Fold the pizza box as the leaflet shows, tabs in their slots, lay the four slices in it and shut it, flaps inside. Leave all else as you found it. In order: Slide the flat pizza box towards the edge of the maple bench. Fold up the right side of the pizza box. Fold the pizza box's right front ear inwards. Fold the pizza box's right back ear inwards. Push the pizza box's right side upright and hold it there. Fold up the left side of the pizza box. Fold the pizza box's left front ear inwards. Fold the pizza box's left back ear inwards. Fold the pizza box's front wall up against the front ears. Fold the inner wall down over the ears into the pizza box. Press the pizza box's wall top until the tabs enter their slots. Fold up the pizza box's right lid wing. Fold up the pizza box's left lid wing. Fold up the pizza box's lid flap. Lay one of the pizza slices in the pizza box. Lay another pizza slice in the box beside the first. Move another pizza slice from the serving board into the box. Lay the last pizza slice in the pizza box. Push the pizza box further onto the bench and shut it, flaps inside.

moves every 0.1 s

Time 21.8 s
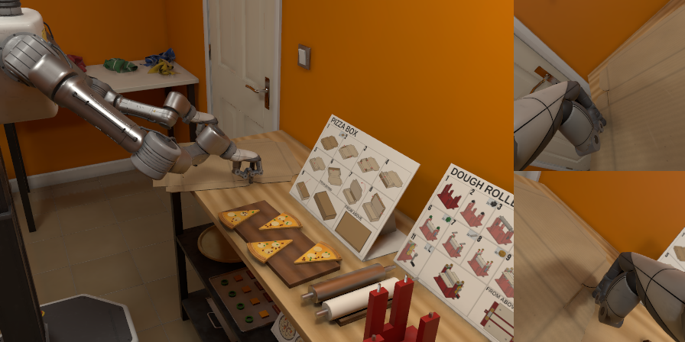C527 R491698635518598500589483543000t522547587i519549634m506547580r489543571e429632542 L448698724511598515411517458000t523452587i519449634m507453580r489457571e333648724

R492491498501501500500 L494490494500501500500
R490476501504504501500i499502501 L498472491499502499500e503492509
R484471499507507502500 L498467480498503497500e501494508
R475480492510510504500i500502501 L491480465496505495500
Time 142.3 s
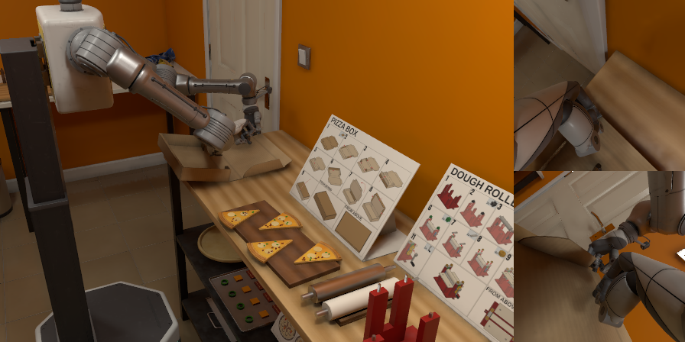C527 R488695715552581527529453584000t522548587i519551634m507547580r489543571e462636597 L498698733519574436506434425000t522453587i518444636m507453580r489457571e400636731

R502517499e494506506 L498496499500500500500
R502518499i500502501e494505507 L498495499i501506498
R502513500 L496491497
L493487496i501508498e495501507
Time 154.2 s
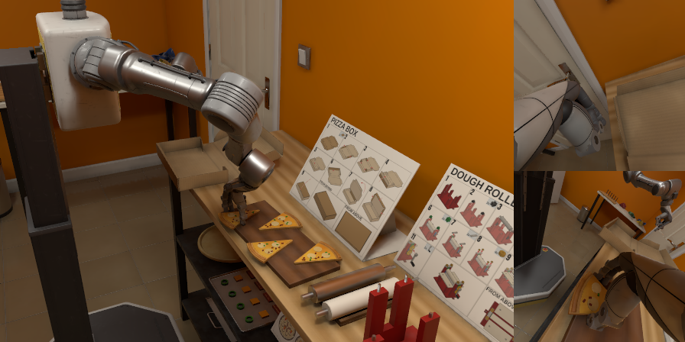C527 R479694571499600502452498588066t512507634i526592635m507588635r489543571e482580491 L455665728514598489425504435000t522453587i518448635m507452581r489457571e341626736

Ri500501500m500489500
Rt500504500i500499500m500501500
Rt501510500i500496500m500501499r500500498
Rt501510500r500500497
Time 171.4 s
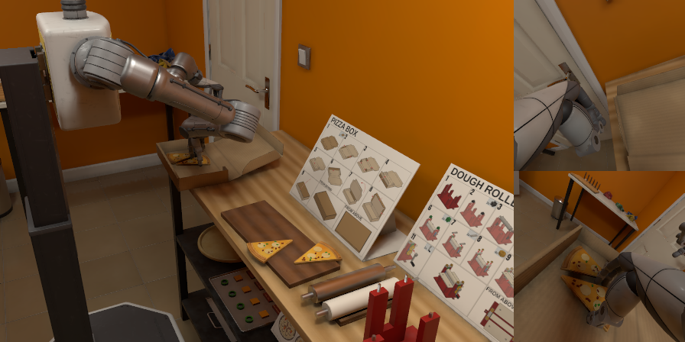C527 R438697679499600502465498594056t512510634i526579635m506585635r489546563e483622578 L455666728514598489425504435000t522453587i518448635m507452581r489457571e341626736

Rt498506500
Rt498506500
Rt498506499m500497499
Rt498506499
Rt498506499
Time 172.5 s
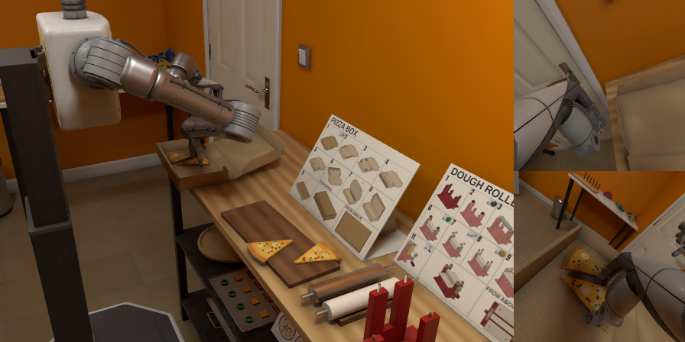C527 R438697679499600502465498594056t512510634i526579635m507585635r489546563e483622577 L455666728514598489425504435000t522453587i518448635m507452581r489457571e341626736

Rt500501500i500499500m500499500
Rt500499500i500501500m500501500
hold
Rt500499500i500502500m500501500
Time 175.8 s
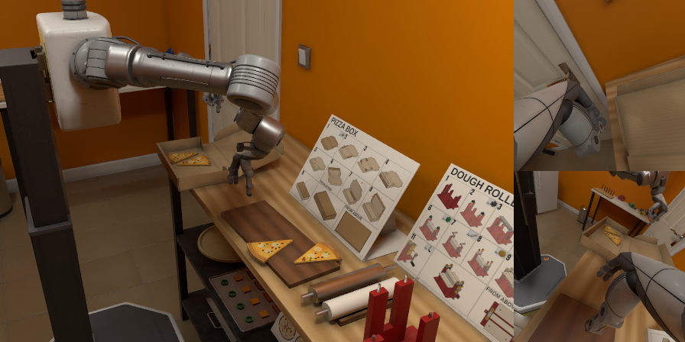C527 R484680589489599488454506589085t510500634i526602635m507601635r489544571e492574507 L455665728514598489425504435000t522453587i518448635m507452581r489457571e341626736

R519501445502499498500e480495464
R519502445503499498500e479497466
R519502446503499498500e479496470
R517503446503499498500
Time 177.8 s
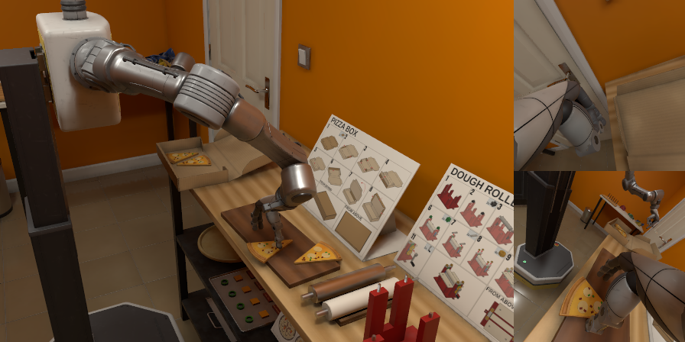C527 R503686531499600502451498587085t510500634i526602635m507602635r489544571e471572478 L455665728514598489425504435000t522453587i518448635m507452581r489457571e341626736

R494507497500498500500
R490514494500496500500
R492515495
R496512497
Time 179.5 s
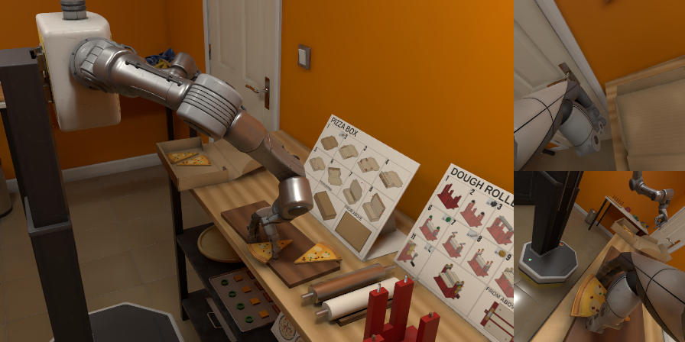C527 R501694529499600502447498585071t511503633i526594635m507586636r489544571e472577479 L455665728514598489425504435000t522453587i518448635m507452581r489457571e341626736

Rt501508500i500496500m500500499
Rt501510501m500500499r500500497
R499499500t501509501i500496500m500499499
R499494500m500497499r500500497
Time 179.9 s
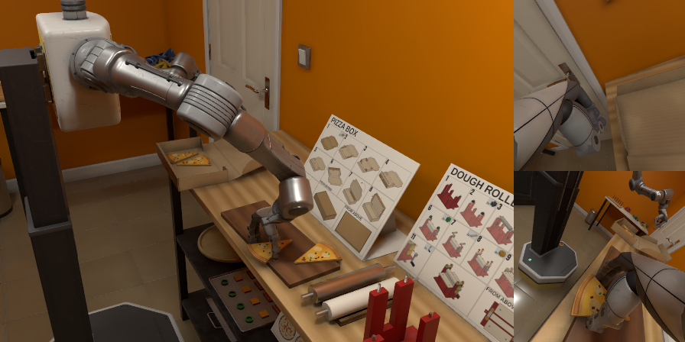C527 R501694529499600502447498585069t511504634i525593635m507586635r489544569e472577479 L455665728514598489425504435000t522453587i518448635m507452581r489457571e341626736

R499487500r500500497
R499477500e497484498
R498472500t500507500m500497500r500500497
R499480500
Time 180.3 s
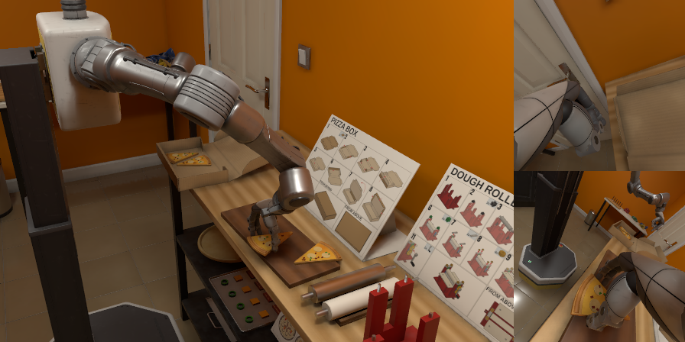C527 R501686529499600502447498585067t511506634i525592635m507586635r489544565e470571477 L455665728514598489424504435000t522453587i518448635m507452581r489457571e341626736

Rt500507500r500501498
hold
hold
hold
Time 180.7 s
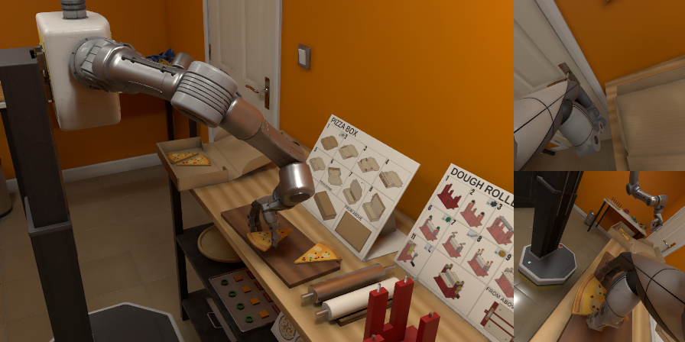C527 R501685529498600502447497585066t511507634i525592635m507586635r489545564e470571477 L455665728514598489425504435000t522453587i518448635m507452581r489457571e341626736

R494496522499501502500
R489493544498502503500t500505500i500496500
R486493556497503503500e517501517
R485493556497503503500
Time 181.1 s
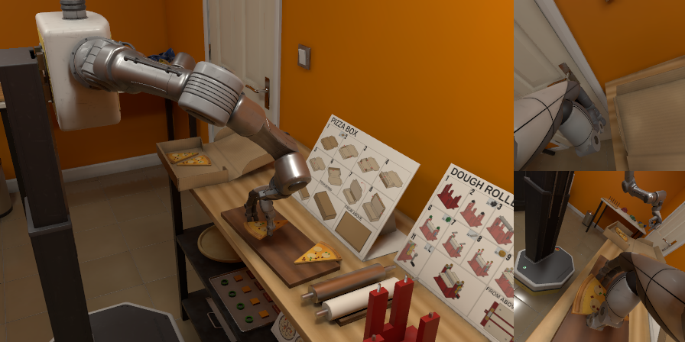C527 R497683544495600499449498586066t511507634i526592635m507585635r489545564e474571481 L455665728514598489425504435000t522453587i518448635m507452581r489457571e341626736

R483493554497502503500t500505500
R481493553496501503500t500505500
R480493552496501503500t500506500i500496500m500497499e523503528
R479493552496502503500t500506500e525502533
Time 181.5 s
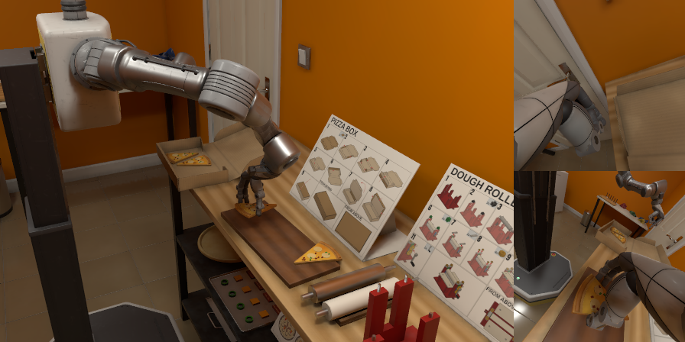C527 R490681566490599493451501587065t511507634i526591635m507585635r489545564e482572491 L455665728514598489425504435000t522453587i518448635m507452581r489457571e341626736

R479494552495502503500t500506500e525500537
R477494552495501502500t500506500m500497500
R476493551495501502500t500506500
R475495550496501502500t499506500
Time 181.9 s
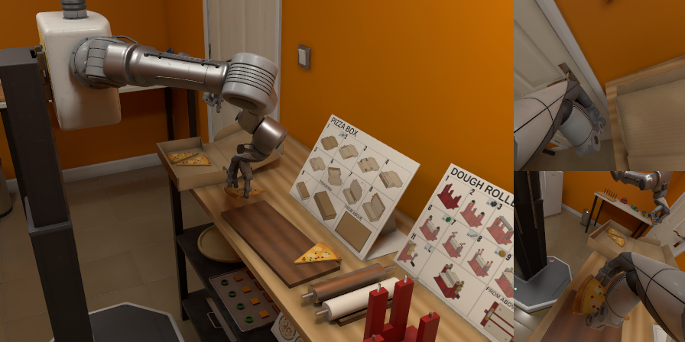C527 R481679587486598486453506588064t511507634i526591635m507585635r489545564e492573507 L455666728514598489425504435000t522453587i518448635m507452581r489457571e341626736

R475495550496501502500t499506500i499497500e520504547
R474495549496501502500t499506500e518502552
R473495549496501501500t499506500e515503551
R472496548496502501500t499506500
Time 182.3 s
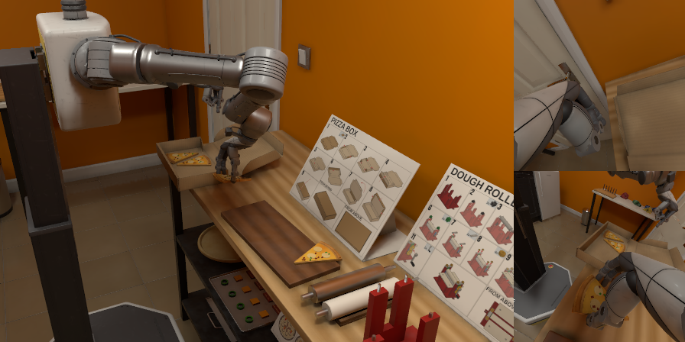C527 R470677608483596479453511588064t512507634i525590635m507584635r489545564e499574527 L455666728514598489425504434000t522453587i518448635m507452581r489457571e341626736

R471497548497502500500t499506500
R471497547498501500500t499506500
R470499546499501500500t499506500
R469500546499502499500t499506500e500513547
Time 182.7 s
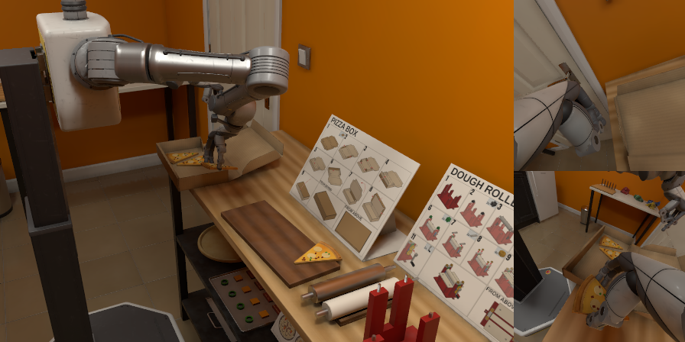C527 R458676628482595474455515588063t512508634i525590635m507584635r489545564e502578548 L455666728514598489425504434000t522453587i518448635m507452581r489457571e341626736

R468501545501502498500t499506500e497516545
R467502543503502497500t499506500
R466505541506503495500t499505500
R465508538510503493500t499505500
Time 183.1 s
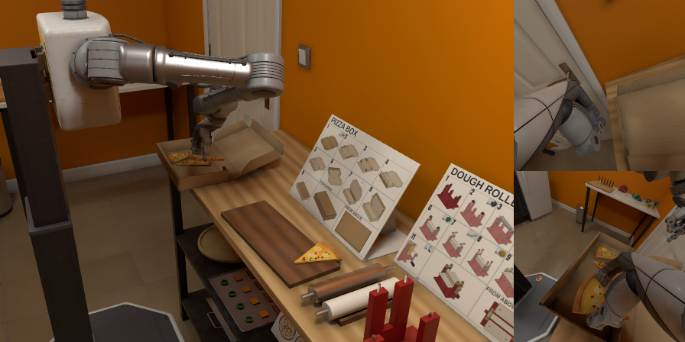C527 R444678647485596477458515589063t512508634i525590635m507584635r489545564e499587565 L455666729514598489425504435000t522453587i518448635m507452581r489457571e341626736

R467511530514503492500t499505500
R471515521516504491500t498505500i500497500
R479524512515504492500t498505500
R487532506512503494500t498505500
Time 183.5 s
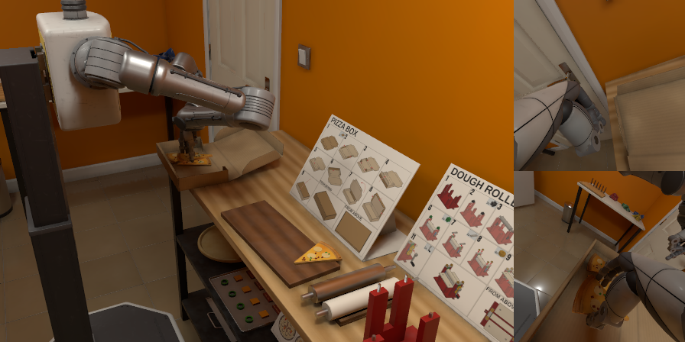C527 R432684658496600496463502593063t512508634i525590635m507584635r489545564e492612565 L455666728514598489425504435000t522453587i518448635m507452581r489457571e341626736

R494530501507502497500t498506500
R498523498t498506500i500497500
R501518498t498506500
R501516498t498506500
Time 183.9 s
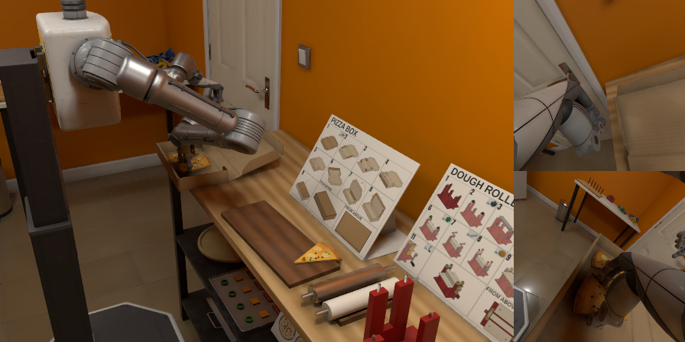C527 R431695659498600502465498594063t512508634i526590635m507584635r489545564e486624562 L455666729514598489425504435000t522453587i518448635m507452581r489457571e341626736

R500509498t498506500
R500503498501500499500t498506500
Rt498506500
Rt498506500
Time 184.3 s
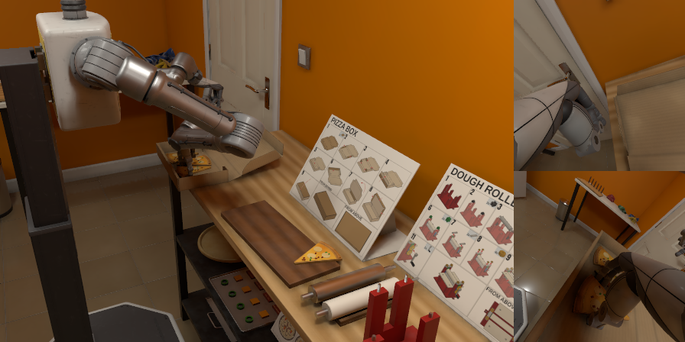C527 R431697659499600502465497594063t512508634i526590635m507584635r489545564e485626561 L455665728514598489425504435000t522453587i518448635m507452581r489457571e341626736

Rt499504500
Rt500501500i500499500m500499500
Rt500499500i500501500m500501500
hold
Rt500499500i500501500m500501500
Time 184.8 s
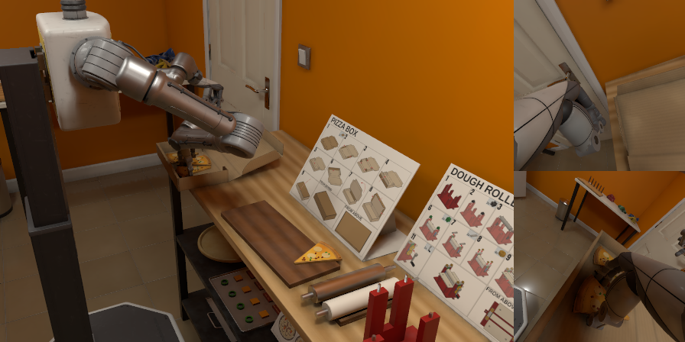C527 R431697659499600502465498594065t511507634i526591635m507585636r489545564e485626561 L455666728514598489425504435000t522453587i518448635m507452581r489457571e341626736

Rt500498500i500501500m500501500
Rt499496500i500503500m500504500
Rt499494500i500505500m500508500r500499502
Rt499493499m500512499r500499505
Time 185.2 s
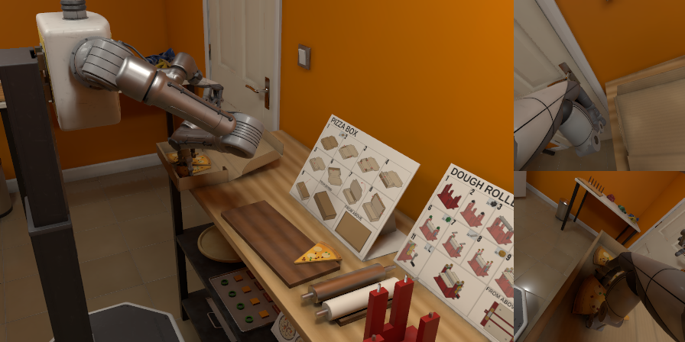C527 R431697659499600502465498594073t511504634i526595635m507590635r490544565e485626561 L455666728514598489425504435000t522453587i518448635m507452581r489457571e341626736

Rt499494499m500509500r500499506
R499498498m500504500r500499505
R499488499t500499500
R499478499t500503500r500500502
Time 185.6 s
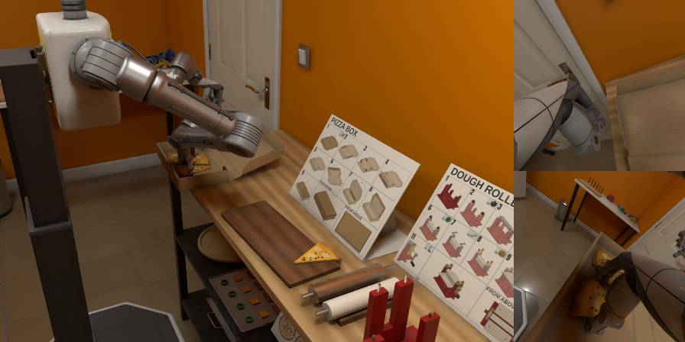C527 R431694659499600503465497594081t510499633i526597635m507597635r490543570e486625561 L455666728514598489425504435000t522453587i518448635m507452581r489457571e341626736

R500473499t501504500
R502474497498500500500t500501500i500504500m500504500
R513478493492499500500t500498500i500505500m500505500e519458514
R525483487486499500500t500498500
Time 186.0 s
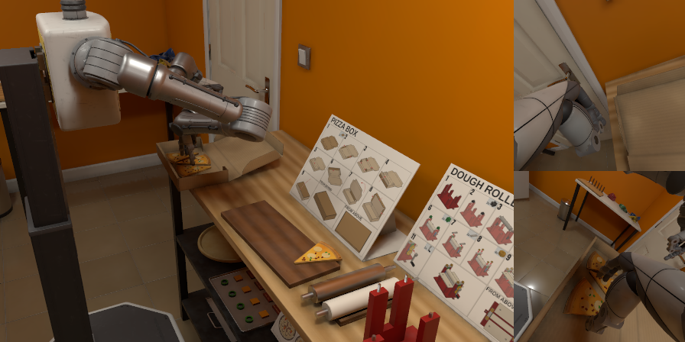C527 R435685657499600496464504593084t510501633i526601635m507601635r490544571e491615563 L455665728514598489425504435000t522453587i518448635m507452581r489457571e341626736

R535486477485499500500
R538488467488499501500
R539490459492499501500
R538492456494498501500
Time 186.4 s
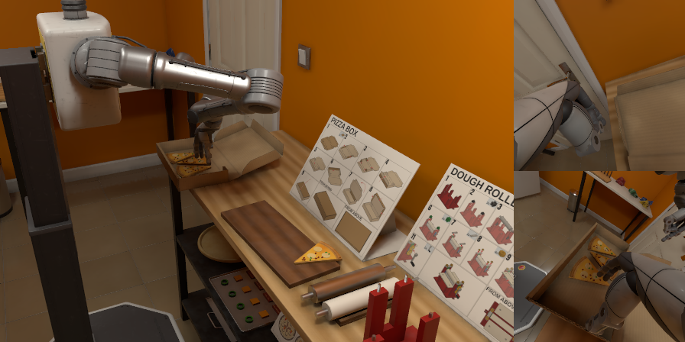C527 R450680643499598481463517591085t510501633i526601635m507601635r490544571e499594559 L455666729514598489424504435000t522452587i518448635m507452581r489457571e341626736

R536493455e508462469
R535494456497499500500
R534494455498499500500
R534495455499498501500
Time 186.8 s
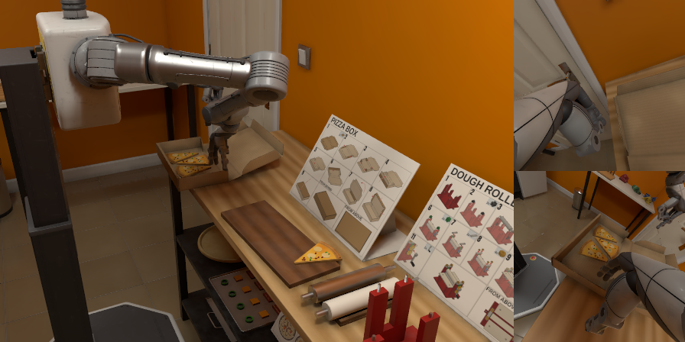C527 R465678625499598478461519590085t510501633i526601635m507601635r490544571e501580544 L455666728514598489424504435000t522453587i518448635m507452581r489457571e341626736

R535496454
R534497453500498501500
R533498452
R533498453501499500500
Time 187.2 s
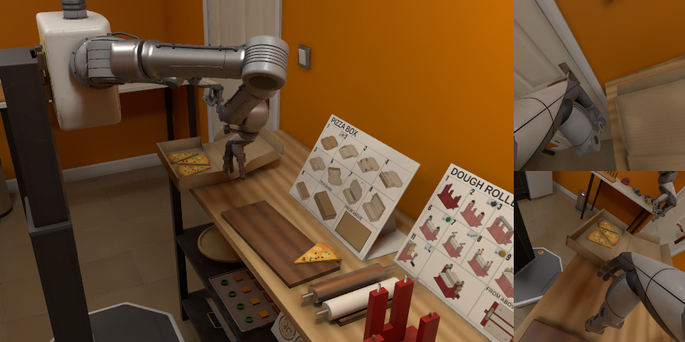C527 R480677606498598479458518589085t510501633i526601635m507601635r490544571e500569529 L455665728514598489424504435000t522453587i518448635m507452581r489457571e341626736

R532499453502499500500
R532500453502498500500
R532501453501498500500
R532501453502498500500e487501468
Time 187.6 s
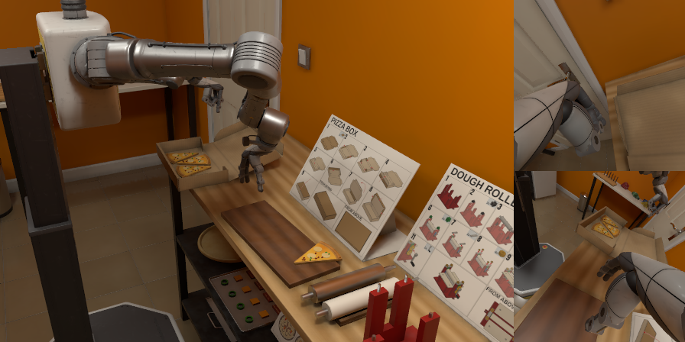C527 R494677587499599483456515589085t510501633i526601635m507601635r490544571e495564514 L455665728515598489424504435000t522453587i518448635m507452581r489457571e341626736

R532502452502499501500e486506468
R532502452502499501500e485509469
R532503452503498500500e486511473
R531504453503498500500e488510479
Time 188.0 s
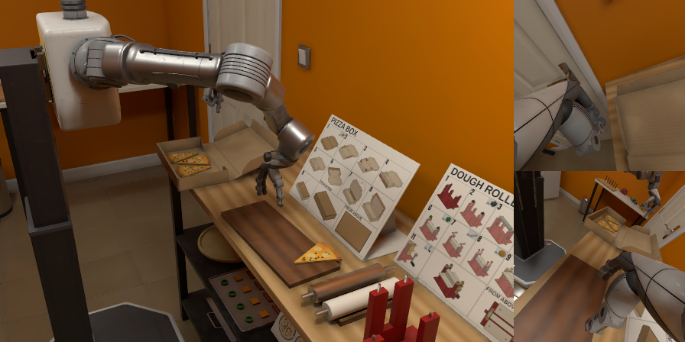C527 R508678568499599488454510588085t510501633i526601635m507601635r490544571e488567500 L455665728514598489425504435000t522453587i518448635m507452581r489457571e341626736

R531505453503499500500e491512484
R531505453503499500500e491513486
R531506453504498500500e495514492
R530507453504498500500
